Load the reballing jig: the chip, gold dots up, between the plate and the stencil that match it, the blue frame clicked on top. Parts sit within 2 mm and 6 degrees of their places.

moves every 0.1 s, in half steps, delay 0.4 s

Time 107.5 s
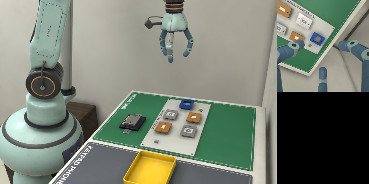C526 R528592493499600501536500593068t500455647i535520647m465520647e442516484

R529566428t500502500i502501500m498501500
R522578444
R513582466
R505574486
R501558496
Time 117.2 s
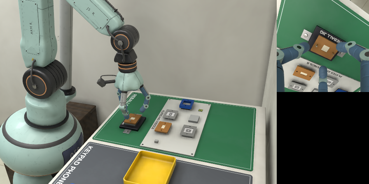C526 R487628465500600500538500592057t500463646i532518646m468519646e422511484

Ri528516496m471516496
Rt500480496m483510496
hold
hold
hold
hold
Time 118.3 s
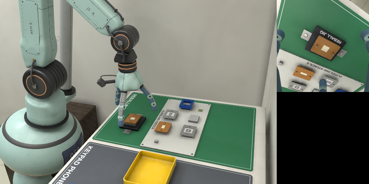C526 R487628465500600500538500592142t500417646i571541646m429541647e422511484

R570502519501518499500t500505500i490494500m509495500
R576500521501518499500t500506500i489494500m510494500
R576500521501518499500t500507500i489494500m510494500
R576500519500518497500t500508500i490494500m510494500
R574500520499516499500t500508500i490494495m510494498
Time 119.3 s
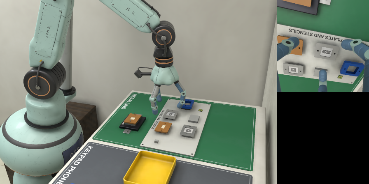C526 R519628474500600499566501575082t500445647i539522646m459524647e447518480

R573502519500518497500t500512488i495497500m509495499
R561508516500518497500t500511492i495497500m505497499
R547514514500516500500t500508496i497498500m505497500
R529518508500518500500t500507499
R510518501501516499500t500505500
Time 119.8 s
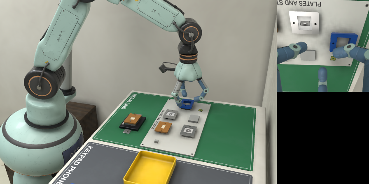C526 R540628479499600500577501564046t500462640i522513633m475514634e462526481

R500512500500510497500t500505500
Ri499499499m502499499
Rt500505497i494496496m506496496
Rt500502499i497498498m503498498
R500502500t500501501i501501501m498501501
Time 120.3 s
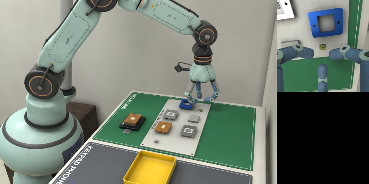C526 R550632482499600500587500550028t500475633i518510633m482510633e472533482

R500510500
R500522500t500500501
R501530499
R501532499
R499528499
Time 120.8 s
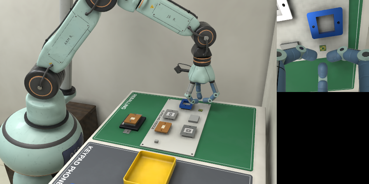C526 R550633482500600500587500549019t500480632i514508631m486508631e471532482

R499524501
R500516500
R500510500
hold
hold
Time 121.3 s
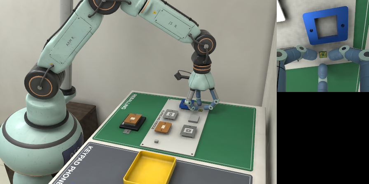C526 R550640482500600500587500549024t500480633i517510632m483510633e474535481

Rt500505500i496497500m505498500
hold
Rt500505500m504498500
Rt500504500i496498500m504497500
Rt500503500i496498500m504497500
Rt500499500i499500500m500499500
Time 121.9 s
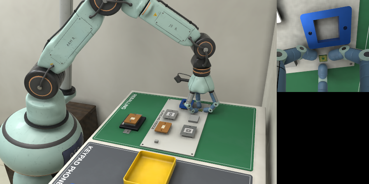C526 R550642482500600500587500549022t500481632i516510632m483510633e475535481

Rt500501498i497498497m503498497
Rt500502498m504498497
hold
hold
R500494500
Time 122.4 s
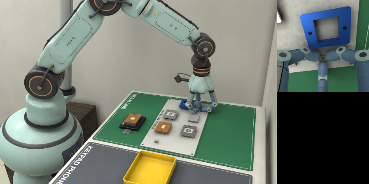C526 R550642482500600500587500549013t500486633i513507633m487507633e475535481

R500486500
R500472500
R496462499
R480456495
R457460490
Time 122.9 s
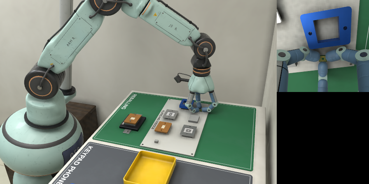C526 R550642482500600500587500549013t500485632i513507632m487507633e475535481

R433476484501498501500
R416492479501496501500
R409500478499494501500
R406500478499494501500
R407500479500494500500
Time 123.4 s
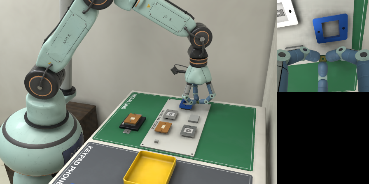C526 R546632481501600500587500549013t500485632i513507632m487507633e468529481

R406502478500494500500
R406502478500496503500
R409502478500496503500
R416502479499494501500
R422500481499494501500
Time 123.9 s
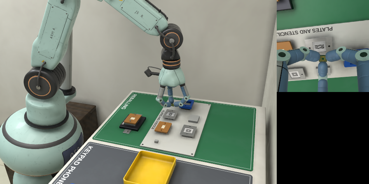C526 R521631475501600500585499553013t500485632i513507632m487507633e449519480

R436500484499494501500
R447500486500494503500
R463500490500496503500
R476500494499496501500
R489500498
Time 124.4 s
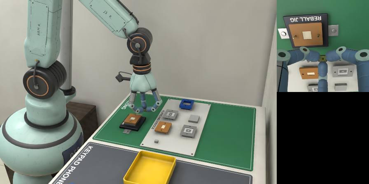C526 R497632469501600500582499557013t500485632i513507632m487507633e431513481

R497500500
hold
hold
R500512500
R500522500
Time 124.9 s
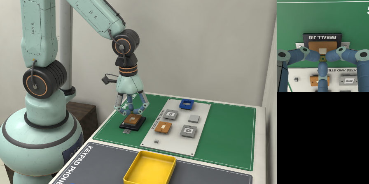C526 R488632467500600500579500561013t500485632i513507632m487507633e424511483

R500522500
R500518500
R500514500
R501510499t500501499i498498499m503499498
Ri499499500m501500500
Rt500499500i501501500m499501500
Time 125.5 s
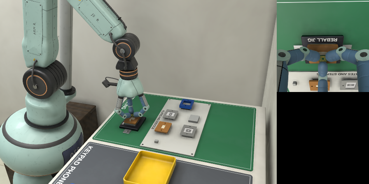C526 R488635467500600500579500561013t500485632i513507632m487507633e427512482

Rt500497500i503502500m497502500
hold
Ri502501500m498501500
hold
hold
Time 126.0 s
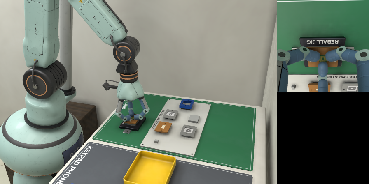C526 R488638467500600500579500561013t500485632i513507632m488507633e429512482

R500490500
R499478501
R499466501m499500500
R500460500
R500464500
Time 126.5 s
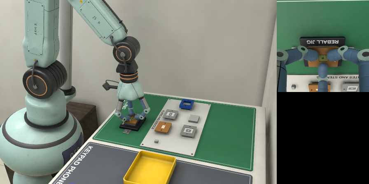C526 R488637467500600500579500561019t500482632i515508632m485509632e429512482

R500474500
R500486500
hold
hold
hold
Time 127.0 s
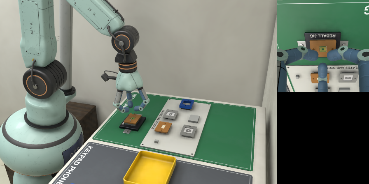C526 R487628467500600500579500561019t500482632i515508632m484509632e422511484

Rt500497503i503502503m498501503
Rt500484511i514509511m486508511
Rt500463517i534520517m466520517
Rt500446512i547528512m453528512
Rt500454503i542524503m458524503
Rt500471497
Rm489506497
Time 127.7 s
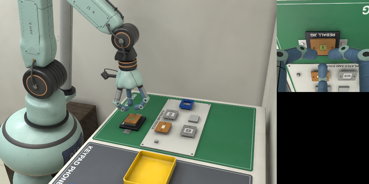C526 R487627467500600500579500561028t500478636i519511636m481511636e421511484

hold
hold
R513500495500492500500t500513500i490494500m510494499
R527502489500484500500
R543504480500480500500t500511499i490495499m509495499
